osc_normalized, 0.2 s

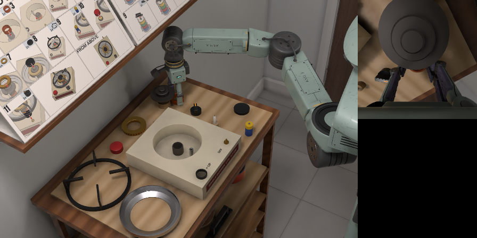R 803 -154 33, 0 0 -100, 70 -71 0, 45. Base. Camera 118 968 1172, 38 -62 -69, -88 -47 -7

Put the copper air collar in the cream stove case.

[-0.023, -0.014, 0.032, 0.002, -0.001, -0.030, 0.42, 0.000, 0.000, 0.000]
